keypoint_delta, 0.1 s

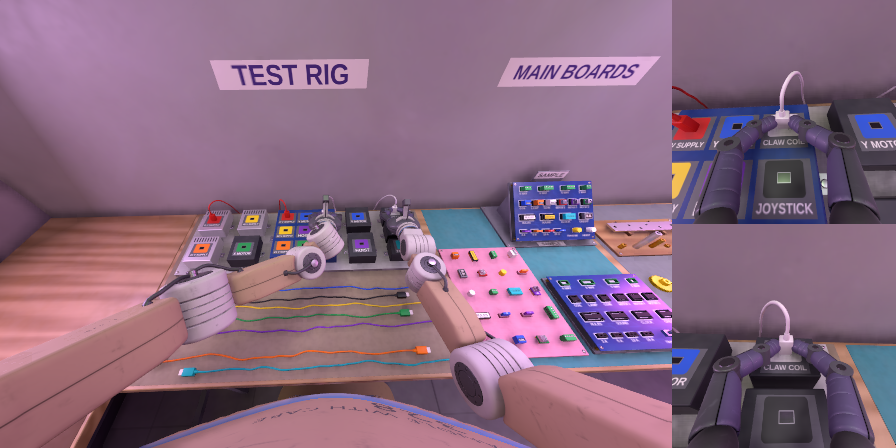R 196 532 539, 0 37 93, 100 -1 1, 11, tips 0 -12 144, 0 16 146. L -37 530 519, -6 51 86, 100 3 5, 11, tips 0 13 145, 0 -15 147. Base. Head 0 48. Camera 1399, 0 74 67, 100 0 0

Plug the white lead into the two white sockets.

R503502502495502499507502499t500497500i500504500 L498501501505501499493501499t500504500i500496500 B500500500
